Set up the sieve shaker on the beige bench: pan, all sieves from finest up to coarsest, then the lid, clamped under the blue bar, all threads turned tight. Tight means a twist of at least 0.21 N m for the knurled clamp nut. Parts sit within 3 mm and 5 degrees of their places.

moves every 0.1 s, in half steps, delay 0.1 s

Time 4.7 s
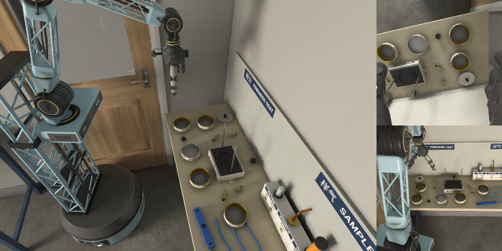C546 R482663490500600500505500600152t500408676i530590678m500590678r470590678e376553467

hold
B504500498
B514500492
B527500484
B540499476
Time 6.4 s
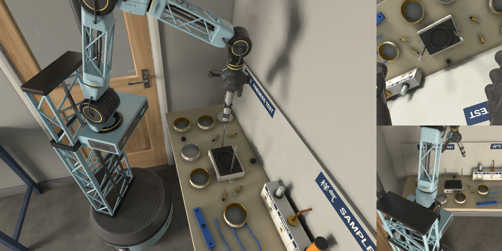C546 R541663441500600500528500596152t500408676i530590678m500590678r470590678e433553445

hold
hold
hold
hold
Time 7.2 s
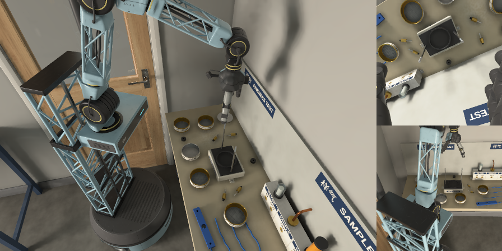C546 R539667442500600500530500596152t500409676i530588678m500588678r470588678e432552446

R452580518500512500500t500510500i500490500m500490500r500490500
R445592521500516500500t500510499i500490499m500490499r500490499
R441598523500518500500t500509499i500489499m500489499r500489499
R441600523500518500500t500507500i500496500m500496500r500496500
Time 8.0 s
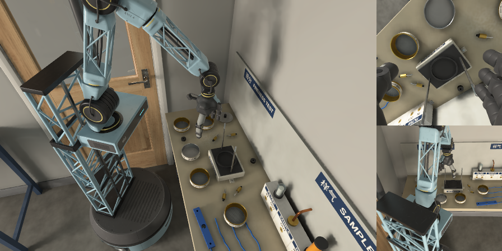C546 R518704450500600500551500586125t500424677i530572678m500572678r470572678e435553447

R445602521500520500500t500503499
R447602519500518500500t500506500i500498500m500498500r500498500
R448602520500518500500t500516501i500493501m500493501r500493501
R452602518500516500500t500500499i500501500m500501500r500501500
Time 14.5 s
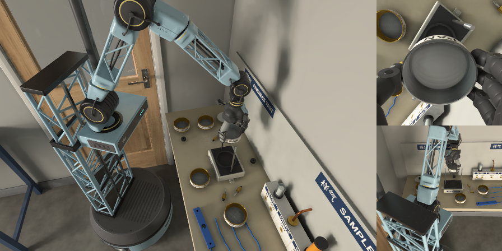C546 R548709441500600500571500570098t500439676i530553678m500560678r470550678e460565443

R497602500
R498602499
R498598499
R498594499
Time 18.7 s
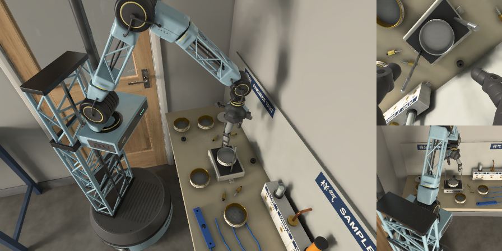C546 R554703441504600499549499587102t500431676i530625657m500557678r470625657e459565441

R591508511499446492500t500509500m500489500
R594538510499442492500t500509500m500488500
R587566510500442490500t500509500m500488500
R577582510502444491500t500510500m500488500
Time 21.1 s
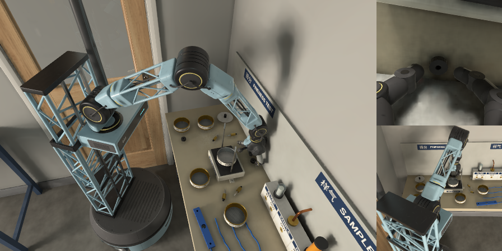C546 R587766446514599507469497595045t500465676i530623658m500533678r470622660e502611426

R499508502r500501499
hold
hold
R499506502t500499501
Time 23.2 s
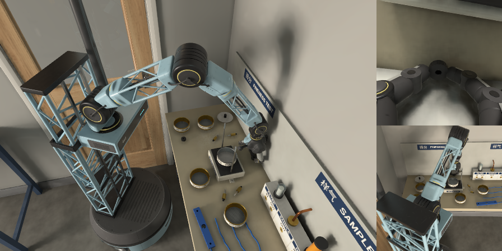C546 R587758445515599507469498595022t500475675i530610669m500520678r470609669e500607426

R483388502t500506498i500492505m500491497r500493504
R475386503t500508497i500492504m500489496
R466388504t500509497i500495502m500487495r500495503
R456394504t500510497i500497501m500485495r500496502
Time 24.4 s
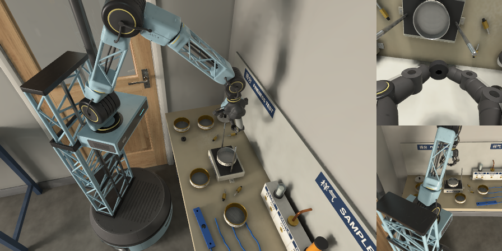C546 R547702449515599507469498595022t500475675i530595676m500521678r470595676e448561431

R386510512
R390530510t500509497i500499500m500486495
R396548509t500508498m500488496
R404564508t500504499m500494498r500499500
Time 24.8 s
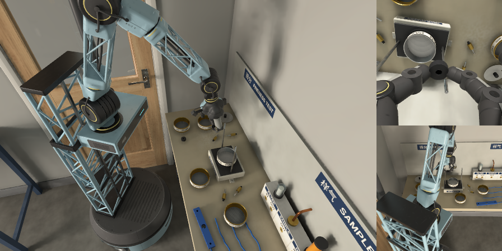C546 R527706451515599507469498595022t500475675i530594676m500521678r470595676e437555435

R414576509i500501500r500501500
R425588507t500506498m500492497r500501500
R438596507t500507498m500489497r500501500
R449598506t500508497m500488496r500499500
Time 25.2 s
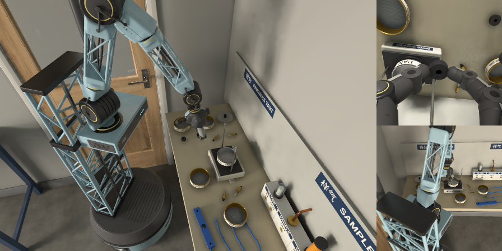C546 R508725452514599507469498595023t500475676i530595676m500521678r470596676e442557435

R461594505t500509497m500486495
R468590502t500510496m500484494
R475592503t500511496
R482592501i500499500m500483494
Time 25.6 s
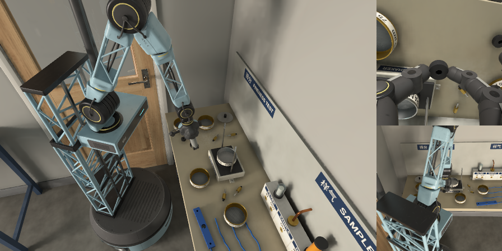C546 R501745453514599508469497595022t500475675i530595676m500521678r470594676e461566438

R487592500
R492590501
R494576501
R498556499
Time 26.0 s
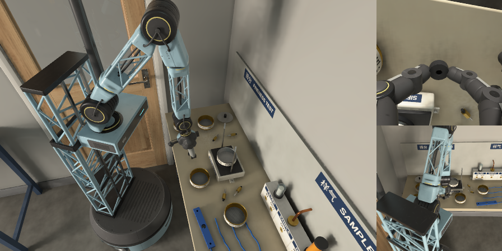C546 R499762453514599508469497595022t500476675i530594676m500521678r470594676e477577444

R498530499
R500512500t500510497m500484494
Rt500507498m500489496r500499500
Rt500504499m500493498r500501500
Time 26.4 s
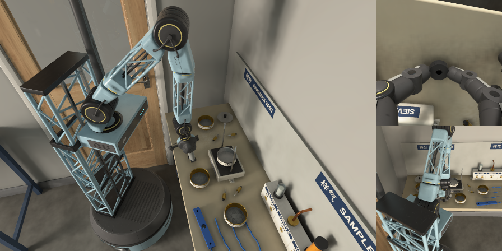C546 R499768453514599507469497595022t500475675i530594676m500521678r470594676e485584447

Ri500502499
R500500500r500503499
R500502500i500503499
hold
R500502500m500492498
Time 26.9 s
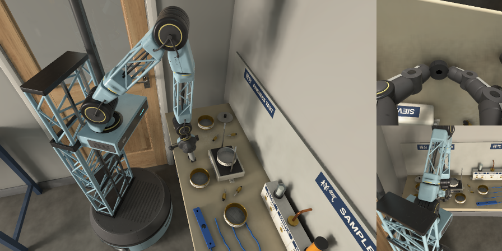C546 R499768453514599507469497595023t500475675i530597675m500522678r470597676e485584447

Rt500506498i500499500m500490497
Rt500507498m500488496r500499500
hold
Rt500503499m500495498
Rt500499500i500501500m500501500r500501500
hold
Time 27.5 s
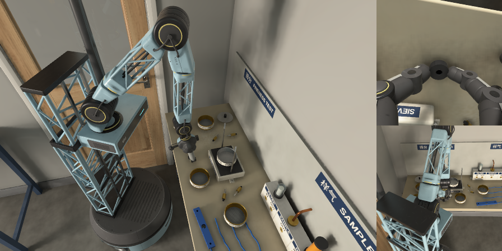C546 R499768453514599507469498595023t500475675i530596675m500522678r470596675e485584448

Rt500499500m500501500
Rt500498500
Rt500497500m500502500
Rt500492501i500505497m500507500r500505497
Rt500487501i500516491m500511500r500516491
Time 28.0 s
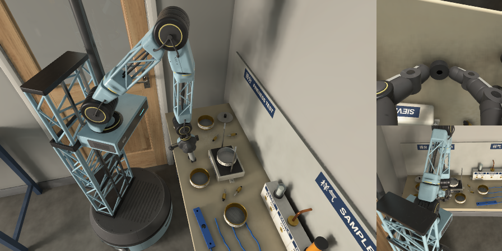C546 R499768453514599507469498595027t500474675i530597675m500524678r470597675e485584447

Rt500484501i500519489r500519489
Rt500485501i500519488r500518488
Rt500487500i500513490m500502500r500513490
Rr500509492
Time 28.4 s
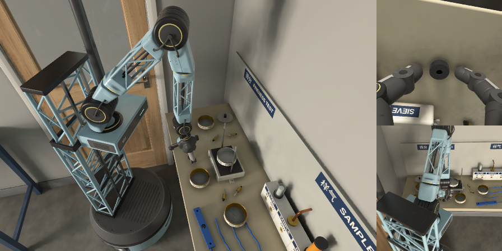C546 R499768453514599507469498595050t500461676i530618663m500534678r470617664e485584448

R498484499t500494500i500505496
R498460499t500497501i500505496r500503497
R500432500t500505501
R500412500t500508501r500501499
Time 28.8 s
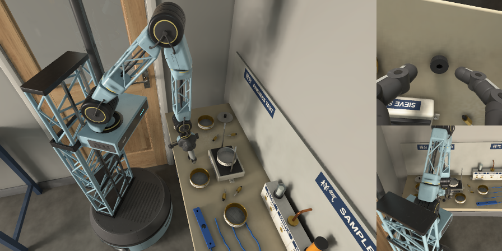C546 R499763453514599507469498595057t500454676i530623658m500535678r470624657e482581447

R500426500t500508500i500502498
R498464499
hold
R503502500
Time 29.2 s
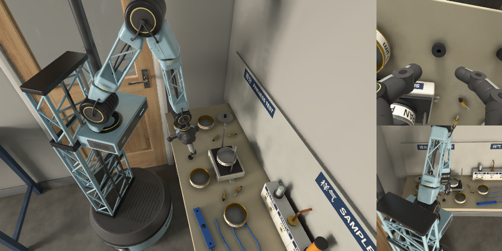C546 R499751453514599507469498595050t500462676i530623659m500535678r470624657e467569442

Rt500501500
Rt500497501i500500499m500504501r500498502
Rt500483505i500493506m500517504r500490509
Rt500467505i500484512m500532504r500478516
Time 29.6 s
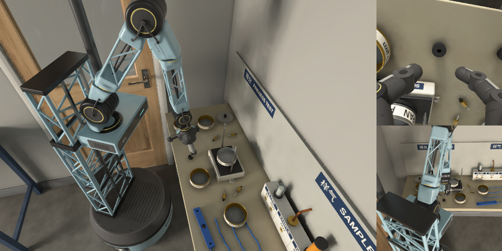C546 R499751453514599507469497595057t500459677i530620662m500539680r470622659e467569442

Rt500454501i500476515m500547500r500472518
Rt500461497m500536497r500474514
Rt500474495i500485507m500522496
Rt500485495i500491503m500512496
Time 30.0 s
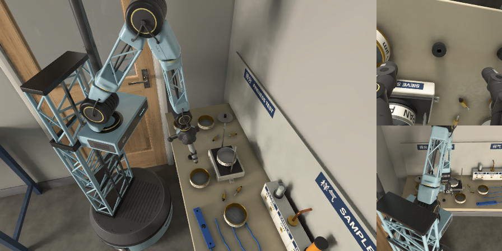C546 R499751453514599507469497595141t500418680i530598675m500582681r470595676e467569442

Rt500491497i500494502m500507498
Rt500495498m500503499
R500486500t500502499i500495501m500496500r500496500
R500466500t500507500i500492500m500492500r500492500
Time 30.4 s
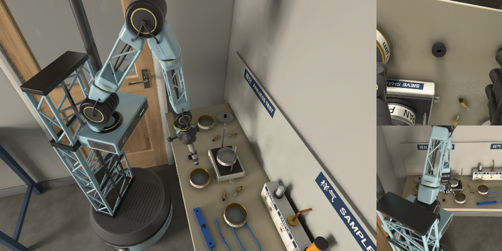C546 R499751453514599507469497595152t500408676i530591678m500589678r470591678e467569442

R499444504500506500500t500510500i500490500m500490500r500490500
R496428512499514502500t500510500i500490500m500490500r500490500
R494428533500522503500t500509500i500490500m500489500r500490500
R487440561499530504500t500508500i500491500m500496500r500496500
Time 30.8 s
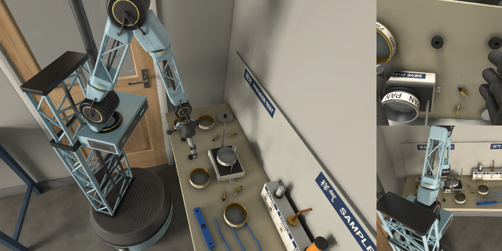C546 R499738455514599506475498597135t500419677i530579678m500577679r470578678e454562441

R486460576498534506500t500506499i500496499m500497499r500496499e459476559
R486478583498536506500i500501500m500501500r500501500e479486555
R485490580501538506500t500498500i500499500m500497500r500497500e493496548
R484500579501538506500t500497500i500498500m500498500e507502543
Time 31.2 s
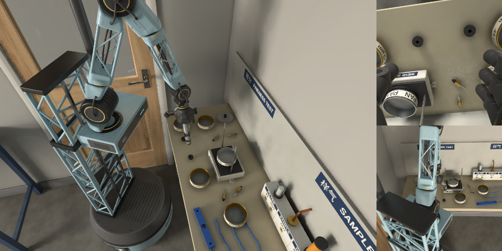C546 R496731470512599501500499600124t500426676i530574678m500573678r470574678e444556451

R482506580501540506500t500501500r500496500e516508538
R484512582501540506500i500499500r500499500e524512537
R484518582502542507500t500509501i500497501m500497501r500497501e528516542
R482522580502542507500t500502500i500499500m500499500r500499500e530518552
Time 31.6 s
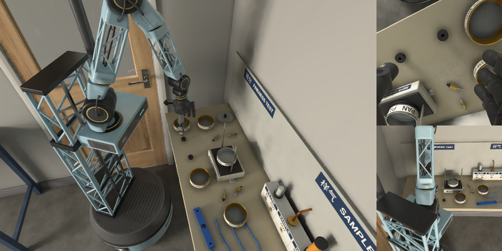C546 R491733489507600498532499595121t500426676i530571678m500570678r470571678e448558463

R483528583502542507500t500502500i500498500m500499500r500498500
R481534585503542505500t500497499i500501499m500501499r500501499
R484544582503540505500t500499500
R484554579503536505500t500499499i500501500r500501500
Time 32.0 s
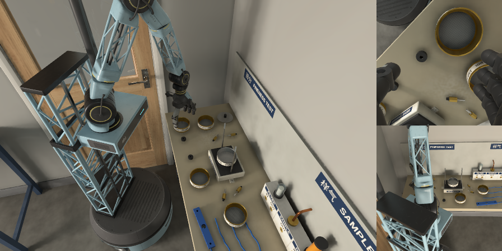C546 R488739504503600498557500582119t500427676i530570678m500570678r470570678e453562474

R487558561503528502500
R491558537503520502500
R496540515503512500500
hold
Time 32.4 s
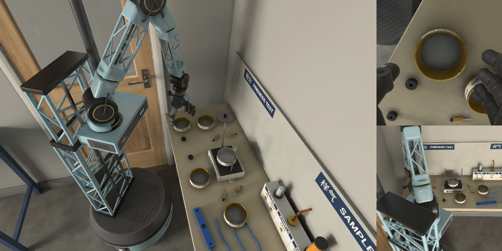C546 R485751515500600499571501570120t500427676i530570678m500570678r470571678e461570489

hold
hold
R500500500
hold
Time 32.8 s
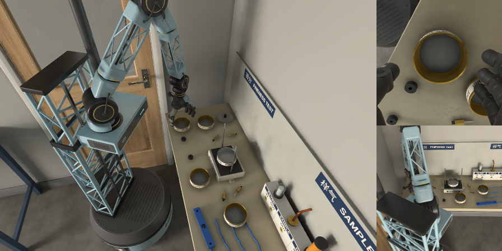C546 R485752515500600500572500569120t500427676i530570678m500570678r470571678e462572491

R500504500t500503500i500498500m500498500r500498500
R503516500t500504500i500499500r500499500
R504532501t500501500m500499500
R502546501m500499500
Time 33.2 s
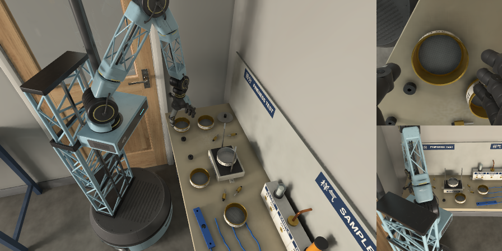C546 R486755516500600500572500569116t500429676i530569678m500569678r470570678e464574493

R500552500t500504501i500497500m500496501r500497500
R500546500t500499500i500499500m500499500r500499500
R500534500t500500501
R500518500t500499500m500501500r500499500
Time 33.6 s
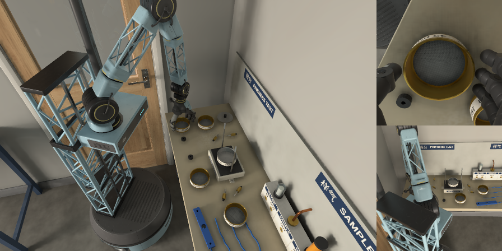C546 R486764516500600500572500569114t500430676i530568678m500567678r470568678e469581499

hold
hold
hold
hold
Rt500503500i500497500m500498500r500497500
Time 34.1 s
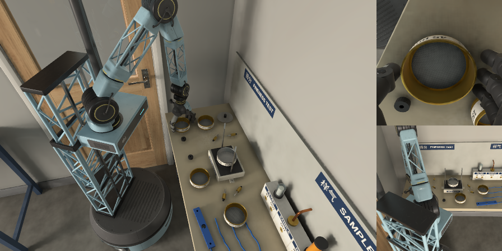C546 R486765516500600500572500569115t500430676i530568678m500568678r470568678e470583501

Rt500506500i500494500m500494500r500494500
Rt500509500i500491500m500491500r500491500
Rt500510500i500489500m500489500r500489500
Rt500508500i500488500m500488500r500488500
Rt500495500i500488500m500500501r500488500
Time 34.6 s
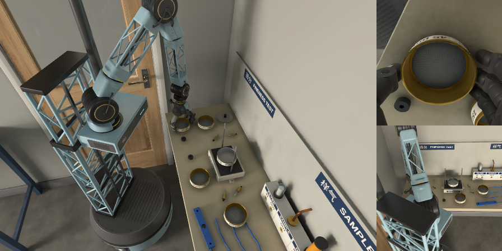C546 R486765516500600500572500569101t500437676i530558678m500561678r470558678e470583501

Ri500488500m500501500r500488500
Rt500501500i500500501m500499500r500500501
Rt500514500i500499500m500493500r500499500
Rt500526500i500497500m500488500r500496500
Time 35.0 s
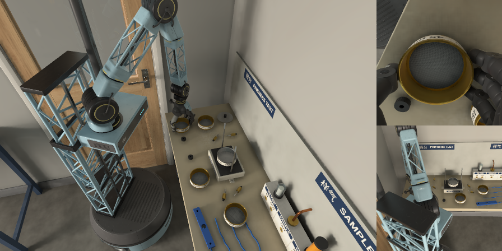C546 R486765516500600500572500569104t500433676i530551679m500560678r470549678e470583501

R500492500t500529499i500490499m500486500r500489499
R501472498t500525499i500488499
R505448494t500527497i500484498m500481499r500484498
R514424483
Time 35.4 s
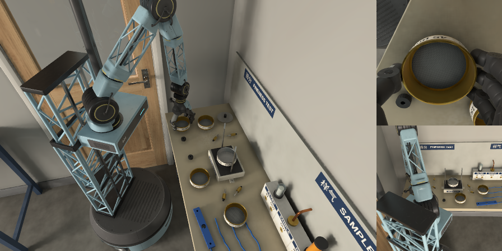C546 R486762516500600500572500569098t500438676i530553678m500559678r470550678e469581499

R524412470t500527498
R533408458
R538410451
R542412447
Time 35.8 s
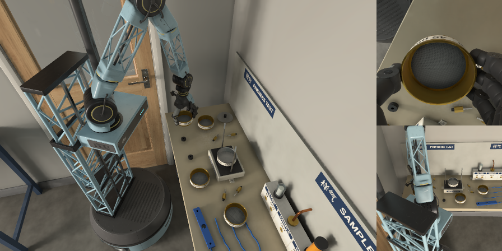C546 R491744509501600500572499569098t500438676i530552678m500559678r470549678e461568482

R545416443
R549418442
R550422440
R551424438
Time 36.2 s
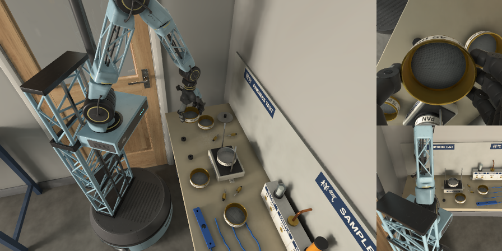C546 R501726497501600500572499570098t500438676i530552678m500559678r470549678e450560465

R554426435
R555430434
R555432431
R556436429
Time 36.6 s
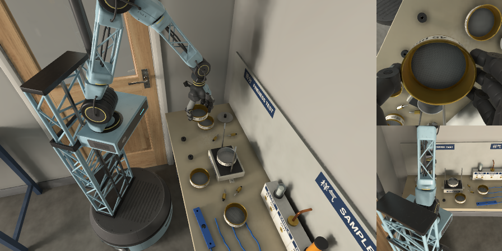C546 R512711484500600500572500570098t500438676i530552678m500559678r470549678e442555456

R559438429
R560442427
R562448424
R563454420
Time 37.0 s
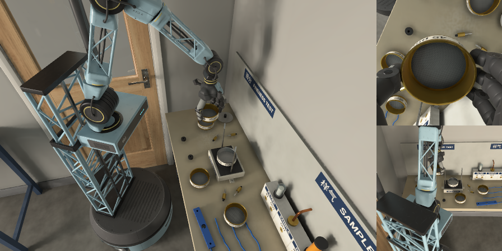C546 R526697467500600500572500570098t500438676i530552678m500559678r470549678e438554449

R564466418
R567482418
R565502421
R559530429500500500500
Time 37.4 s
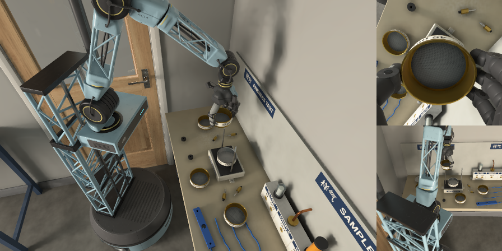C546 R539692452500600500572500570098t500438676i530552678m500559678r470549678e443556445

R545558443
R531586461
R517602478
R506610492
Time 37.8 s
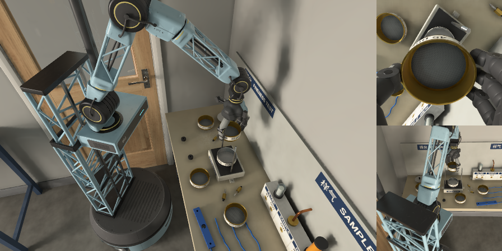C546 R548706441499600501572500569098t500438676i530552678m500559678r470549678e456563438

R500610500
R498610503
R498604503
R498588503
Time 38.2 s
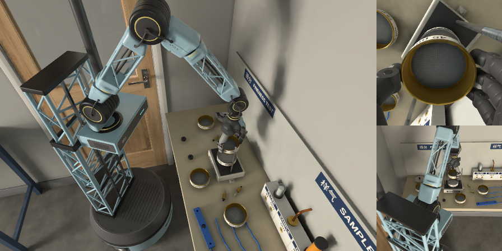C546 R548731441500600500572500569098t500438676i530552678m500559678r470549678e473575435

R496566502
R497534500
R499510502
hold
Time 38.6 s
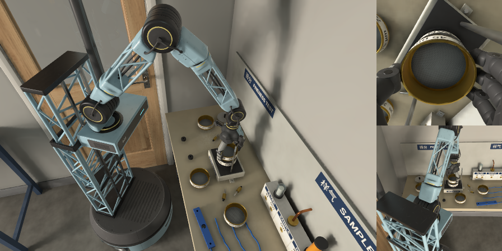C546 R548740441500600500572500569098t500438676i530552678m500559678r470549678e478579435

hold
R501504498
R501510498
R500512500
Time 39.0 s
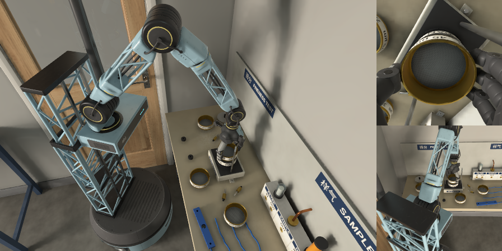C546 R548741441500600500572500569098t500438676i530552678m500559678r470549678e479580435

R502512501
R500510500
R500510500
R498508499
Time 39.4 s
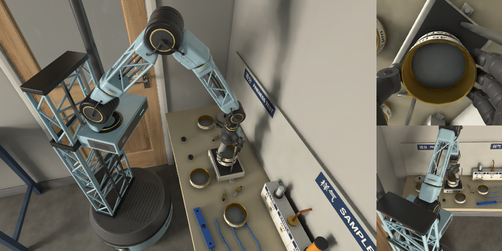C546 R548744441500600500572500569098t500438676i530552678m500559678r470549678e481581435

R500506500
R500504500
hold
hold
Rt500514500i500493500m500491500r500493500
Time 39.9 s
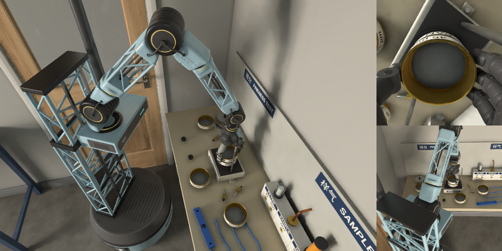C546 R548745441500600500572499569100t500436676i530553678m500560678r470550678e481582435

Rt500501500i500500501m500500501r500499500
Rt500499500i500501500m500501500r500501500
hold
Rt500499500i500501500m500501500r500501500
Ri500501500r500501500
Rt500496500i500505500m500505500r500505500
Rt500493500i500512500m500508500r500514500
Rt500490500i500514500m500510500r500517500
Ri500512500m500509500r500515500
